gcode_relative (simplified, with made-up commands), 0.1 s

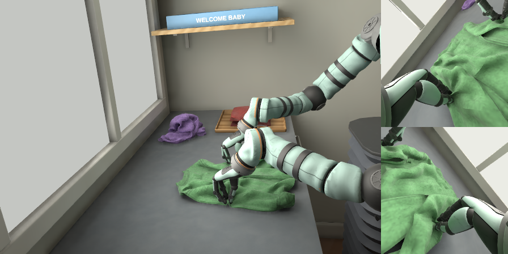R 543 -52 794, 0 0 -100, 99 17 0, 0, tips 13 30 105, 18 41 105, 4 40 105. L 540 174 794, 0 0 -100, -98 21 0, 0, tips 12 -31 106, 17 -42 105, 5 -42 105. Base. Camera 438 987 1290, 21 -92 -32, -98 -19 -9

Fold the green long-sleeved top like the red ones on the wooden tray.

G4 P0
